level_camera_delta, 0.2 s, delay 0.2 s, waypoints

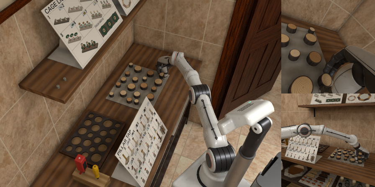R 169 1483 1543, -1 100 2, -40 -3 92, 39, tips 21 35 177, 34 95 178, 9 96 178, -14 57 94, -31 55 85. Base. Camera 1523, 1 74 67, 100 -1 0

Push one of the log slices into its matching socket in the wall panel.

R500492500500500499483t501510498i500496500m500495499r500501497l501500497 B500500500
